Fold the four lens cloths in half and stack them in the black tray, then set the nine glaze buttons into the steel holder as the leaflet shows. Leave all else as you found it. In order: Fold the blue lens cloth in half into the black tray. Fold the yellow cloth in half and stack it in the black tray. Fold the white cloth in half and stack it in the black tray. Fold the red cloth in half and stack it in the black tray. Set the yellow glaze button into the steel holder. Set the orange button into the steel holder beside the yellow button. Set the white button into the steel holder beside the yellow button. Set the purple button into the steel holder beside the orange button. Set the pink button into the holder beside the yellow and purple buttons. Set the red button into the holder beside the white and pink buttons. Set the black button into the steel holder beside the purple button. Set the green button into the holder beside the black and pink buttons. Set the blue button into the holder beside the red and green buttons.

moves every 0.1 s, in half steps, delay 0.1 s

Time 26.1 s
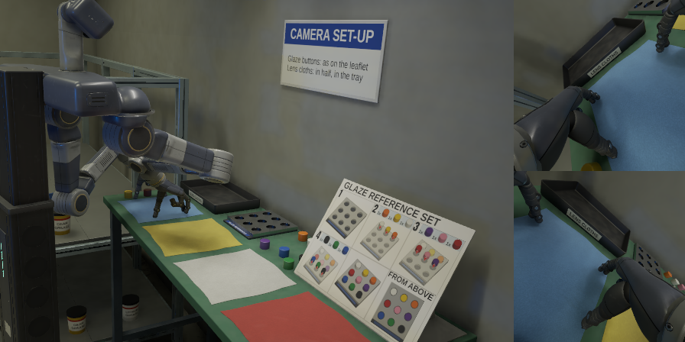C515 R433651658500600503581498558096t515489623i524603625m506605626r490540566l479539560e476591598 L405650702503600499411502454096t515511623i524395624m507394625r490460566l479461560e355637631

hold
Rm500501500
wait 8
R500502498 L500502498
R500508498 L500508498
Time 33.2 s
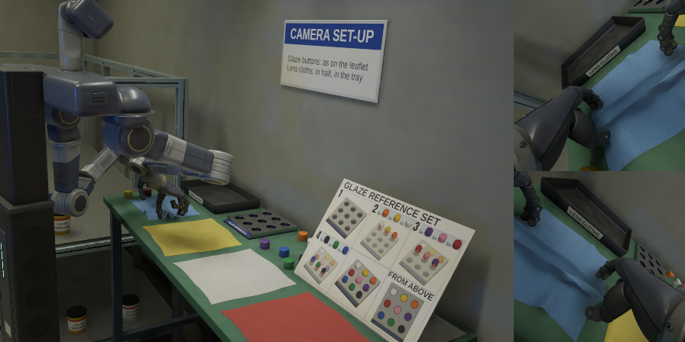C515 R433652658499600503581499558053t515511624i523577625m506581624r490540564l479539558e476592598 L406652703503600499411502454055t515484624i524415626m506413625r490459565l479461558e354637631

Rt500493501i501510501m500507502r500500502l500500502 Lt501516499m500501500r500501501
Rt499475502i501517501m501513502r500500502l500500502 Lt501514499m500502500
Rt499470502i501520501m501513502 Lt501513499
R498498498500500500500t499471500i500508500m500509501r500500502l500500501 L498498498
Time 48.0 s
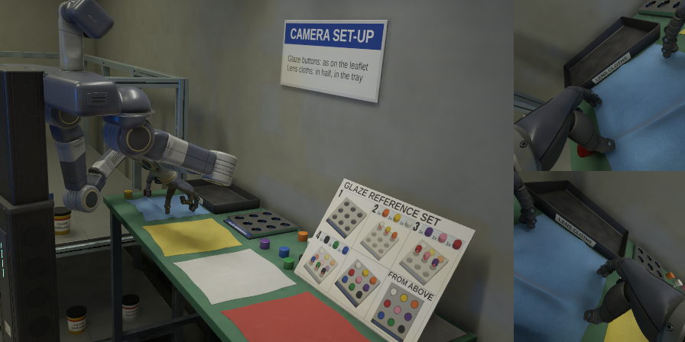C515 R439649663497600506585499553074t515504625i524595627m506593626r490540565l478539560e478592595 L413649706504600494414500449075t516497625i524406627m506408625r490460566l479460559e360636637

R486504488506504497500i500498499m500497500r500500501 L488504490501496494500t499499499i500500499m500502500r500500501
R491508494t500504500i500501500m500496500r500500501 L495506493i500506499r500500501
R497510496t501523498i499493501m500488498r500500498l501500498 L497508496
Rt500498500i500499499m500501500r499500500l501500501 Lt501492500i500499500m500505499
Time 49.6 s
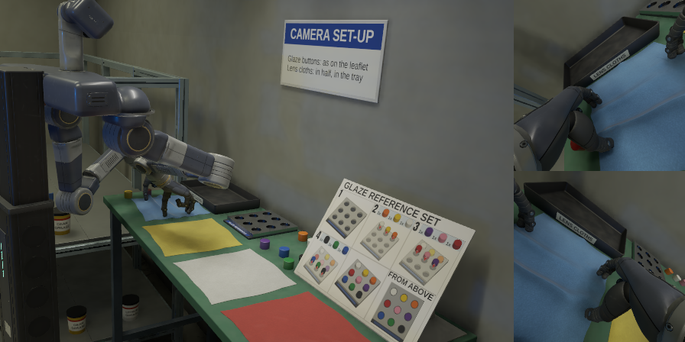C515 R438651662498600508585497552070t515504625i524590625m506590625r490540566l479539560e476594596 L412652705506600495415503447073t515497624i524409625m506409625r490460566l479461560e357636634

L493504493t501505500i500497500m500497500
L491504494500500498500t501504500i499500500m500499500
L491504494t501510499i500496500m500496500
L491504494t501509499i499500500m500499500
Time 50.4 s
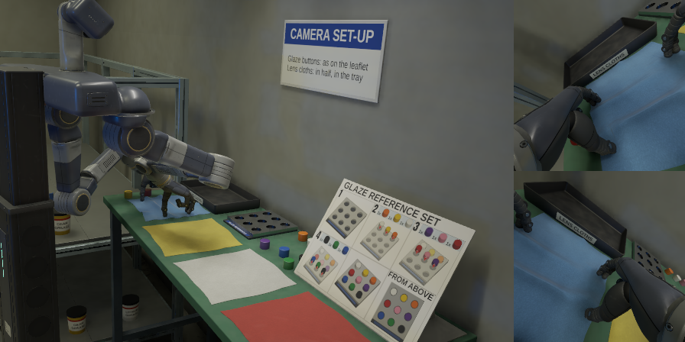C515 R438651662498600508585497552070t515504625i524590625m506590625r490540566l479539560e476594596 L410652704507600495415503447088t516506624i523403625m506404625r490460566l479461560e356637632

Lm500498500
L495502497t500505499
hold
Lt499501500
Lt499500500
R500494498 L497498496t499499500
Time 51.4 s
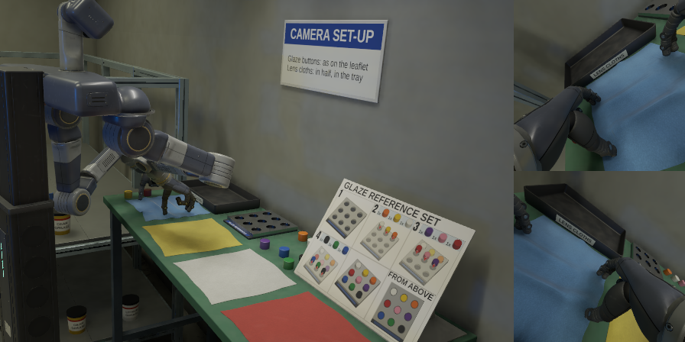C515 R438649662498600508585497552070t515504625i524590625m506590625r490540566l479539560e477593596 L410650704507600495415503447091t515508624i523402625m506402625r490460566l479461560e357636634

R504490501i500495500 L516484509t500486501i500512500m500512500
Ri500495500m500495500e503490504 L511492506i500511500m500512500
Rt500503500i500498500 L504496501t500491500i500504500m500505500
R500502498t500503500 L500502498t500498500i500503500m500504500
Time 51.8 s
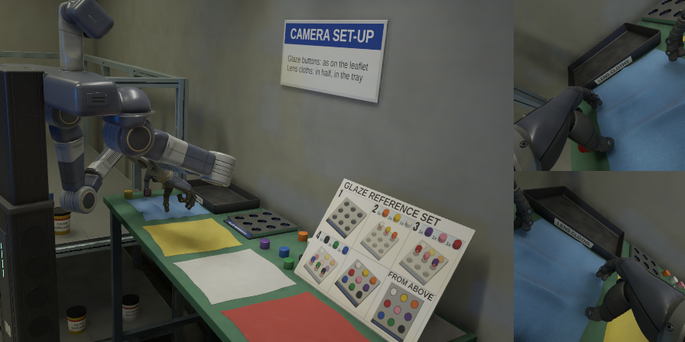C515 R439647663498600508585497552062t515507625i524584625m506584626r490540566l479539560e477591596 L412647706507600495415503447065t515494625i523414625m506414625r490460566l479461560e360636637

R500508498t500499500i500499500 L500508498t500498500m500502500
R500514498t500507500i500496500m500496499r500500499l500500499 L500512498t500502500i501500500m500501500
R500516498t500502500i501500500m500500499r500501500l500500499 L500516498t500491499i500505500m500505499r500500499l500499499
R500516498t500507500i500497500m500497500r500500499 L500516498t500498500i500501500m500501500l500499500
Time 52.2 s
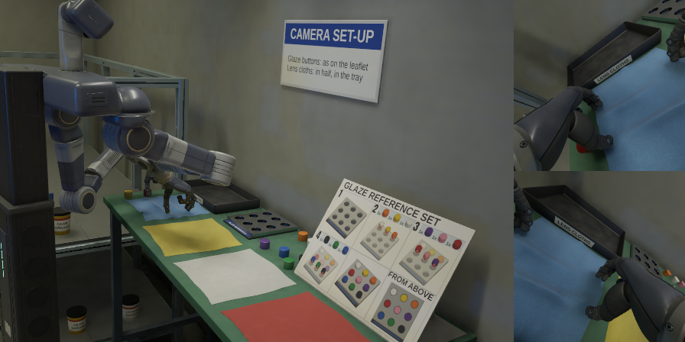C515 R439649663498600508585497552055t515511625i524581625m506582625r490540566l479539559e477592596 L412649706507600495415503447061t515492625i524416625m506416625r490460566l479461560e359636636

R500514498t500498500i500502500m500502501r500500501l500500501 L499514496t500492500i499505500m500504500
R500510498 L500510498t500502500i500498500m500497501l500500501
R500508498m500502500 L500508498m500498500r500500501
L500504498t500504500
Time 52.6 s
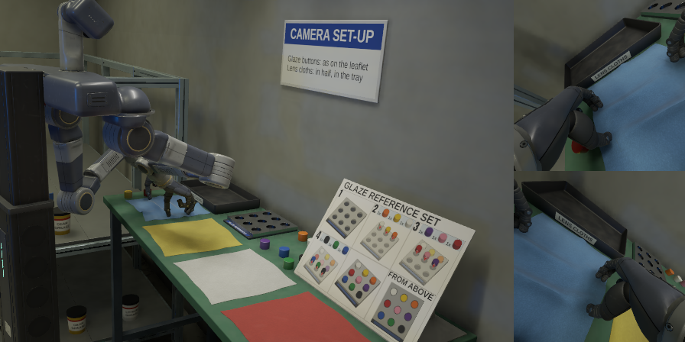C515 R439652663498600508585497552056t515511625i524583625m506583626r490540567l479539560e477593595 L413652706507600495415503447054t515487625i523418626m506418626r490460566l479461560e358636635

Lt500504500
Rr500500499
Rt500498499 Lt500505500
Rt500499499i500499500m500499500 Lt500502500i500501500m500501500
Rt500504500i500495500m500495500 Lt500496500i500505500m500505500
R497502496502500498500t500505500
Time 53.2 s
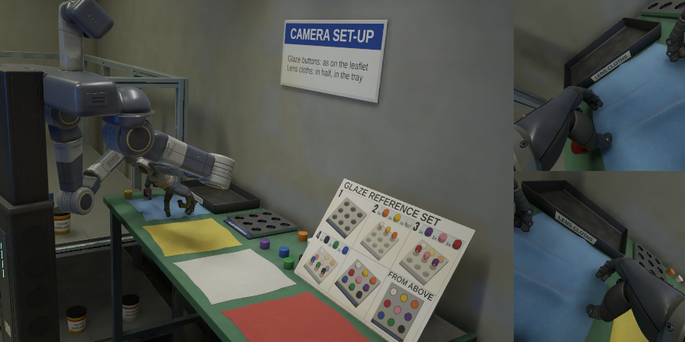C515 R439652663498600508585497552057t515511624i524583625m506583625r490540566l479539560e477594595 L413652706507600495415503447055t515487624i524417626m506417625r490460566l479461560e358636635

Ri500495500m500495500 Lt500496500i500505500m500505500
Rt500505500i500495500m500495500 Lt500496500i500505500m500505500
Rt500505500i500495500m500495500 Lt500496500i500505500m500505500
Ri500495500m500495500 Li500505500m500505500
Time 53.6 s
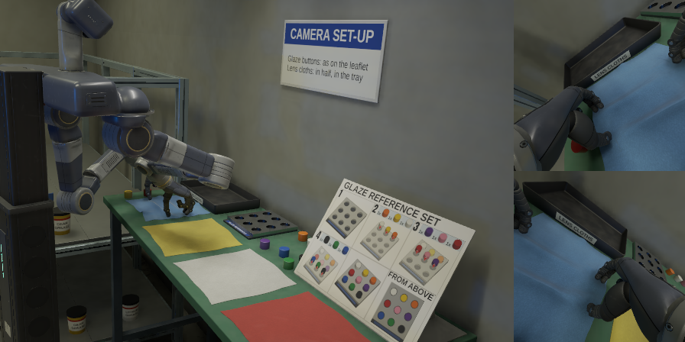C515 R438652663499600509585497552047t515513624i524576625m506576625r490540566l479539560e477594595 L412652706507600495415503447046t515485624i524424626m506424625r490460566l479461560e358636635

Ri500495500m500495500 Lt500495500i500505500m500505500
Rt500505500i500495500m500495500 Li500505500m500505500
Ri500495500m500495500 Lt500494500i500506500m500505500
Rt500506500i500495500m500495500 Li500506500m500505500
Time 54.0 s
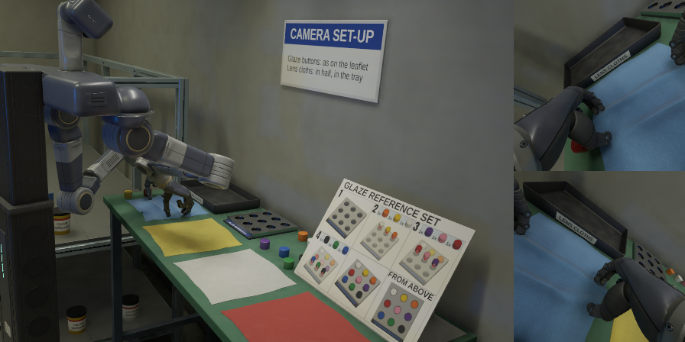C515 R438652663498600509585497552041t515514624i524569625m506570625r490540566l479539560e477594595 L412652706507600495415503447040t515485625i524430626m506430625r490460566l479461560e358636635

Rt500501500i500495500m500495500 Lt500498500i500506500m500505500
Ri500495500m500494500 Li500506500m500506500
Ri500495500m500494500 Li500507500m500506500
R502504498500500498500i500494500m500494500 Li500507500m500506500
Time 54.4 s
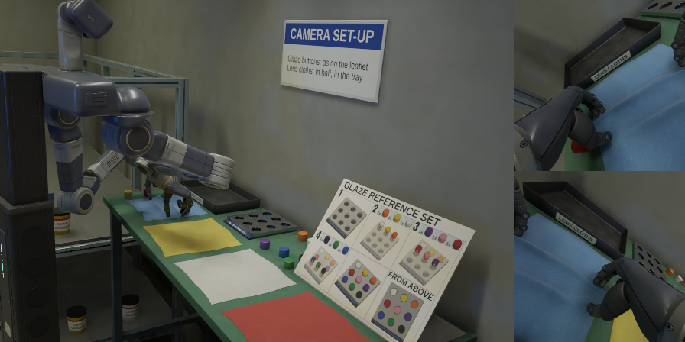C515 R439652663498600509585497552036t515513624i524564626m506565626r490540566l479539560e477594595 L413652706507600495415503447035t515485625i524436626m506435626r490460566l479461560e358636635

Ri500494500m500494500 Li500508499m500506499
Ri500494500m500494499 L495504497500500500500i500508499m500506499
R497504496i500493499m500493499 Li499507499m500506499
Ri499493499m500494499 Li500505500m500505500
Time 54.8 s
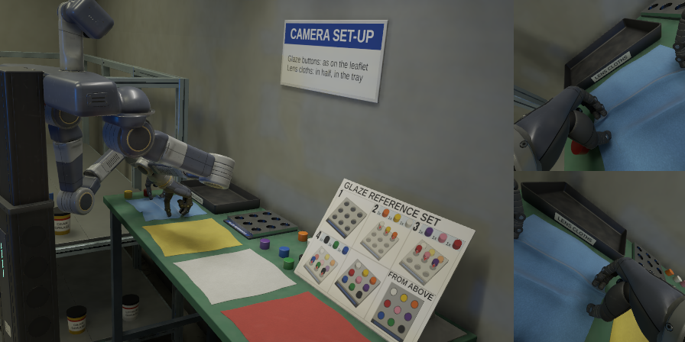C515 R439652663499600509585496552030t515513624i524558626m507559626r490540566l479539560e477594595 L413652706507600495415504447024t515483625i524445625m506442625r490460566l479461560e358636635

Ri499493500m500495500 Li500505500m500504501
Ri500495500m500495500 Li500505499m500504500
Ri500494499m500495500 Li500505499m500505500
Rm500495500 Lm500506500
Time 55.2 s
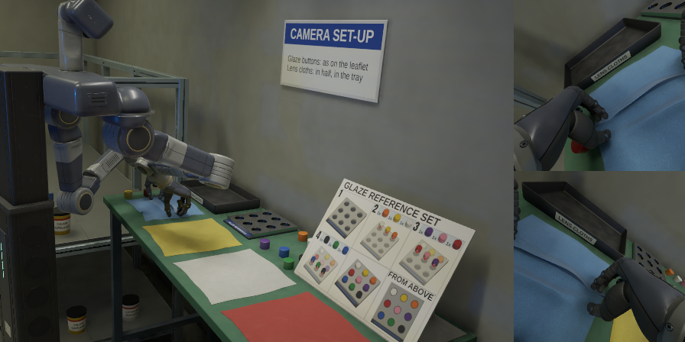C515 R439652663499600509585496552021t515515624i524550626m507552625r490540566l479539560e477594595 L413652706507600495415504447017t515482625i524451625m507448625r490460566l479461560e358636635

Rt500506500i500499500m500499500 Lt500497500i500501500m500503500
Rt501525496i497492497m499491495r500500499l500500498 Lt501476495i497507497m499508495r500499498l500500498
Rt504542488i494484492m498484490r500500497 Lt504458486i494515492m498516489r500500497
Rt505549480i492481489m497480487l501500497 Lt506450477i492519489m497520486l501500497
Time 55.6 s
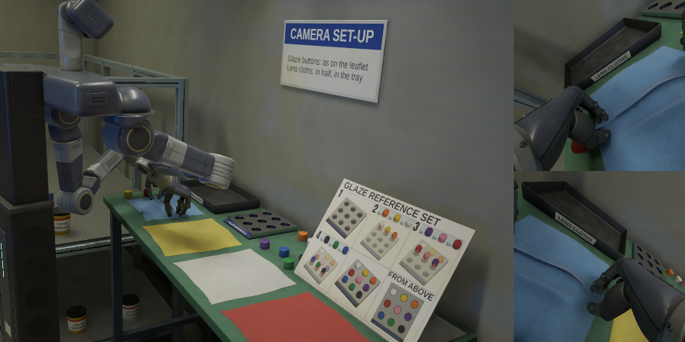C515 R439652663499600509585496552004t515525624i522543623m507546623r490540565l478539559e477594595 L412652706507600495415503447001t515472623i523457623m506454623r490460565l479461559e358636634

Ri494484490m497481488r500500497 Lt505460480r500500497
Rt505541480m497480488r500500497l501501497 Lm498517489r500500497l501499497
Rr500500497 Lt504460479m498511493r500500497
Rt505542479r500500497l500500498 Lr500500497l500500498
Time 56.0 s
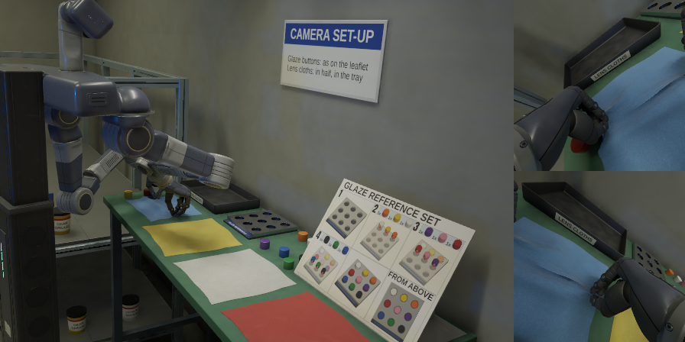C515 R439652663499600509585496552000t516529623i522543623m506545624r490540561l479540556e477593595 L412652706507600495415504447000t517466623i523456624m505462619r491460562l479460556e357636634

Rr500500497l500500498 Lt504460478r500500497l500500498
Rt505543479l500500498 Lt504460478l500500498
Rr500501498l500501498 Lr499499498l500499498
Rl500501498 Lr499499498l500499498
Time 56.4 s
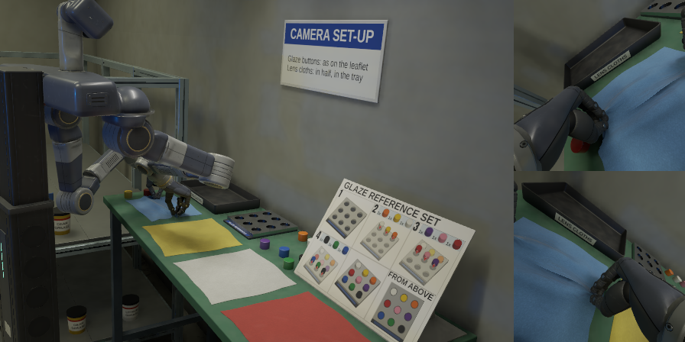C515 R439652663499600509585496552000t516530623i523544624m506545624r491540558l479540552e477593595 L412652706507600495415504447000t517466623i523455624m505462620r490459558l479459552e357636634

Rm497481486 Lt504460477
Rr499501499l500501499 Lr500499499l500499499
R500502498t505542478 L500496500
R500498498r499501499 L500492500r500498499
R497492496r500502499 L500488498
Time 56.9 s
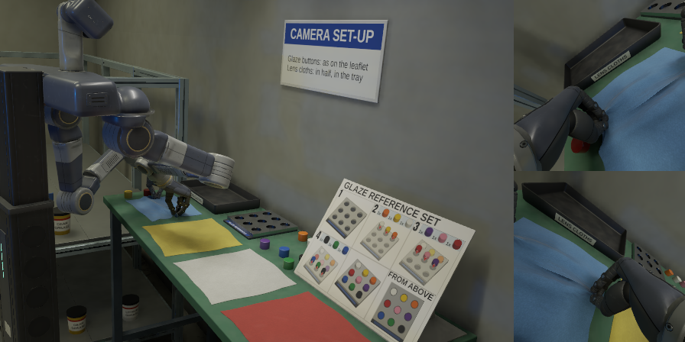C515 R439651663499600509585496552000t516530623i523544624m506545624r490542556l478542551e477593595 L412652706507600495415504447000t517466623i523455624m505462620r490458556l478458551e358636635

R497488496 L500484498
R497482496 L500482498
R499480496 L498482498
R500484498e503488504 L497482496
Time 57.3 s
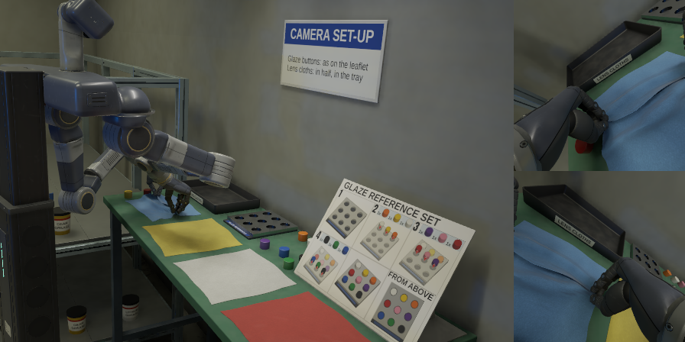C515 R439648663499600508585496552000t516530623i523545624m506545624r490543556l478542551e477592596 L412648706507600495415504447000t517466623i523455624m505462620r490457556l478458551e359636636

R500486500e501488506 L500484498
R500488500 L500488498
R500492498 L500494498
L500496498
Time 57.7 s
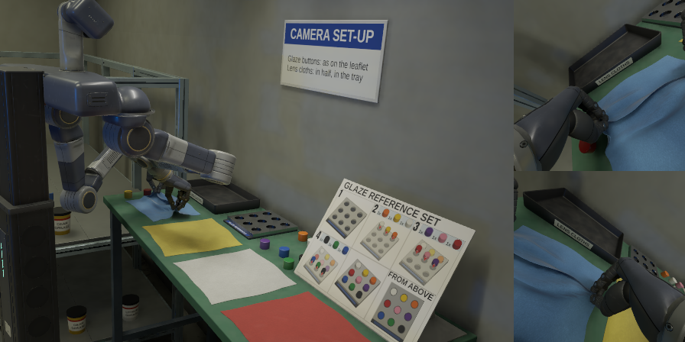C515 R439646663499600508585496552000t516530623i523545624m506545624r490543556l478542551e477591596 L412646706507600495415504447000t517466623i523455624m505463620r490457556l478458551e360636637

hold
hold
R500490498 L500490498
R500480498502500498500 L500480498502500498500
R499466496 L498464498504500497500
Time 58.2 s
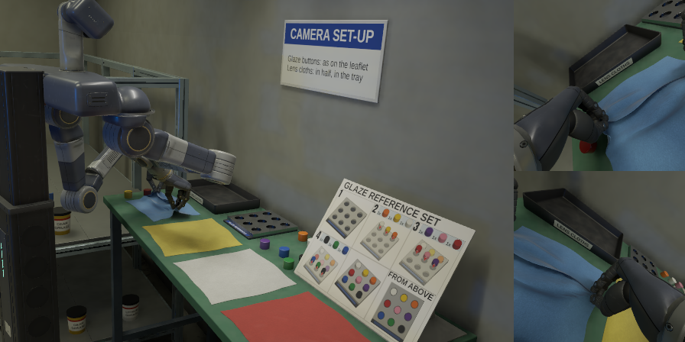C515 R439644663499600509585496552000t516530623i523545624m506545624r490543556l478542551e478590596 L413644706508600495415504447000t517466623i523455624m505463620r490457556l478458551e360636638

R497452496503500495500 L498452498503500495500
R500442498503502493500e504470513 L500442498503500495500
R500438498503502493500e503466516 L500438498503500495500
R500436500505500493500e501470514 L502436498505498493500
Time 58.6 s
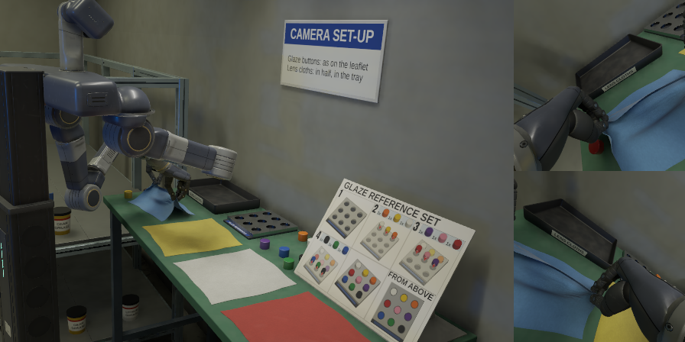C515 R439634663503599511585492551000t516530623i523545624m506545624r490543556l478542551e478585599 L412634706511599498415508447000t517466623i523455624m505462620r490457556l478458551e364635642

R500438500506500491500e502472512 L502438500506498489500
R507440503506502489500e502470512 L507438503506500489500
R513442506508502486500e500466512 L513440506506500489500
R516446509508500488500e505468505 L518444509508498488500
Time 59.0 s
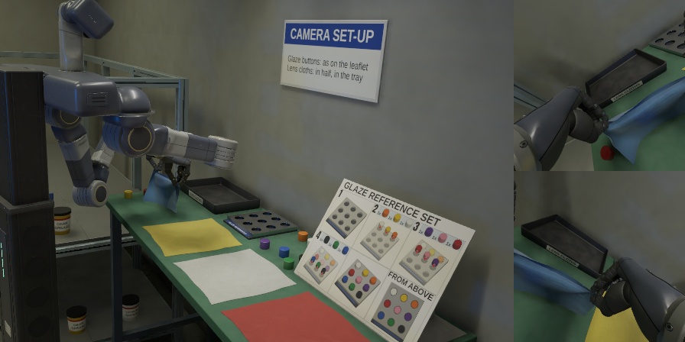C515 R440620664510598515585483550000t516530623i523545624m506545624r490543556l478542551e478578602 L414620707518598502417517447000t517465623i523455624m505462620r490457556l478458551e369632648

R518452509506500489500e505472503 L518452509506500489500
R516464507504502491500e503476504 L515464505504500491500
R509476504503502495500e502486502 L509478504503500495500
R504488501502500498500 L504488501504500497500
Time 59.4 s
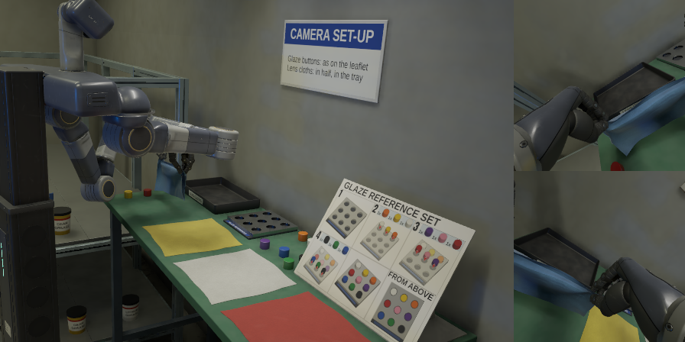C515 R444611666518597519584475549000t516530623i523545624m506545624r490543556l478542551e479573603 L418611709525597506419525448000t517465623i523455624m505462620r490457556l478458551e372630652

hold
hold
hold
hold
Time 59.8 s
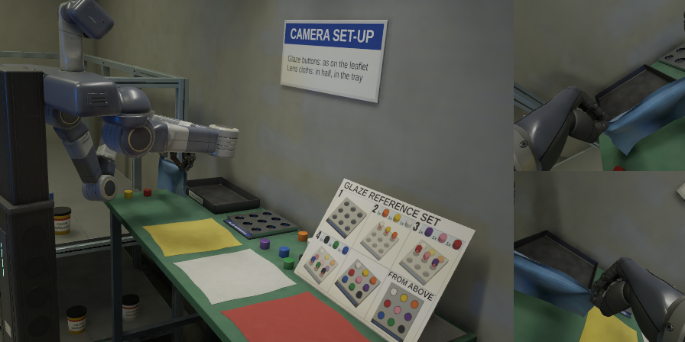C515 R445610667518596519583474549000t516530623i523545624m506545624r490543556l478542551e479573603 L418610710526596507419526448000t517465623i523455624m505462620r490457556l478458551e372630652

hold
hold
hold
hold
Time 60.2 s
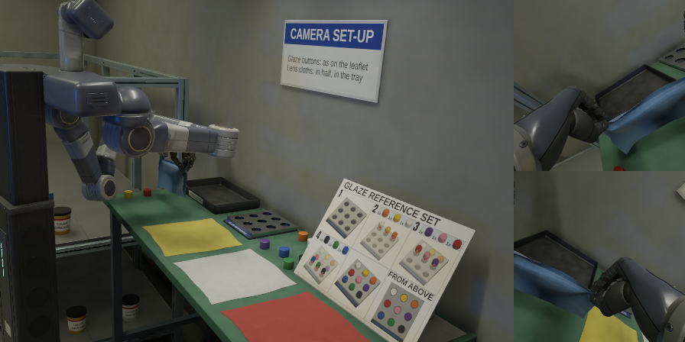C515 R445611667518596519583474549000t516530623i523545624m506545624r490543556l478542551e479573603 L418610710526596507419526448000t517465623i523455624m505462620r490457556l478458551e372630652

hold
hold
hold
hold
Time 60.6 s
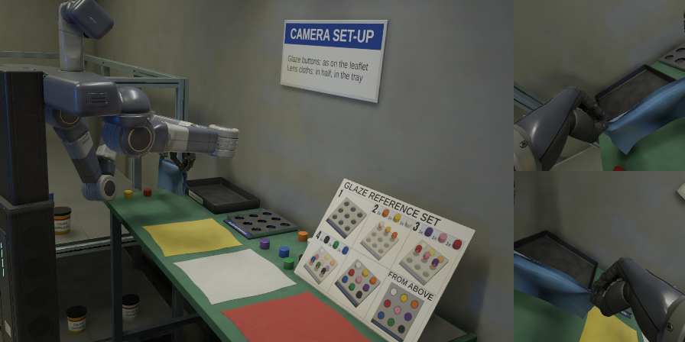C515 R445611667518596519583474549000t516530623i523545624m506545624r490543556l478542551e479573603 L418611710526596507419526448000t517465623i523455624m505462620r490457556l478458551e372630652

hold
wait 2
R507498503502500500500 L507496503
R516496511502500498500 L516492511
R528496519501500496500 L528490519502500498500
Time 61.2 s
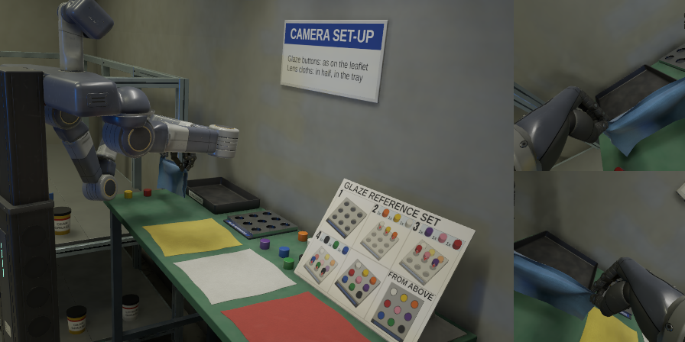C515 R446610668519596520583473549000t516530623i523545624m506545624r490543556l478542551e479572602 L420610711526596507419526448000t517465623i523455624m505462620r490457556l478458551e373629653

R538496528503500495500 L535490526503498495500
R545496533e508490490 L540488531503498495500
R545496535503500495500e510488490 L543488533503500495500
R545496533505500495500e507490493 L545490533505500493500
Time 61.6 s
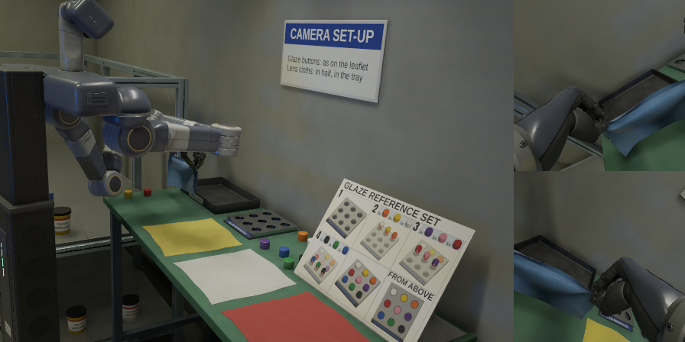C515 R456610675522595521582470548000t516530623i523545624m506545624r490543556l478542551e481570600 L429608718529595509420529448000t517465623i524455624m505462620r490457556l478458551e377626657

R545496533505502495500 L545494533
R546496532505502495500 L545494533505498495500
R546498532503500495500 L545496533505498493500
R545498533503500495500 L545496533503500493500e522484508
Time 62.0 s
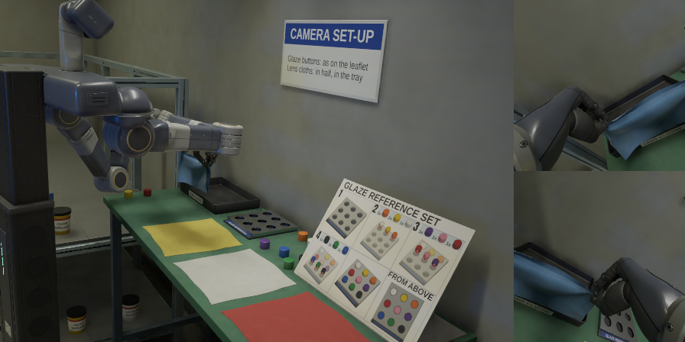C515 R466609683526594524582466547000t516530623i523545624m506545624r490543556l478542551e482570599 L439607726533594512421534448000t517465623i524455624m505462620r490457556l478458551e381623660

R545498533505500495500 L544498531503500495500
R544500531503500495500e500496500 L544498531503498495500
R544502531503500495500e500498500 L544500531503498495500
R544504531e498502502 L544502531504500497500
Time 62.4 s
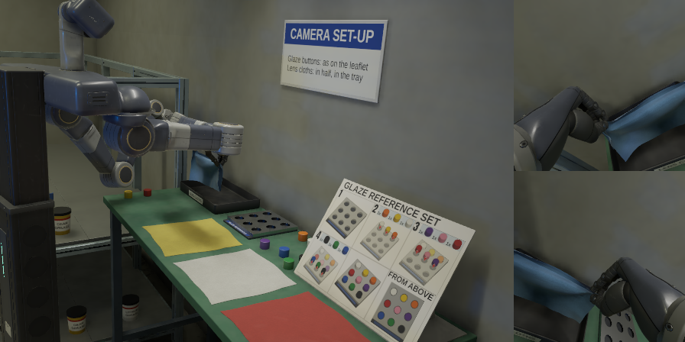C515 R476610691529592526581462546000t516530623i523545624m506545624r490543556l478542551e482569599 L449607734536592513423537448000t517465623i524455624m505462620r490457556l478458551e385619662

R544510529502500498500e497502505 L544506531504500497500
R544514531502500498500 L546508530
R544518531 L546512528502500498500
R544522529504500497500 L544514529504500497500
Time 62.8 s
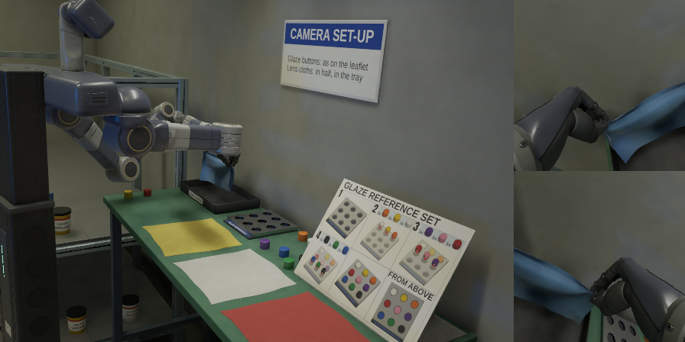C515 R486613698530592526580461546000t516530623i523545624m506545624r490543556l478542551e481570600 L459609741537592514423538449000t517465623i524455624m505462620r490457556l478458551e389615666

R543524527 L544516529503498495500
R541530527502500498500 L544520529
R541530527502500498500e484508515 L543522527502500498500
R541530525502500498500 L541520527
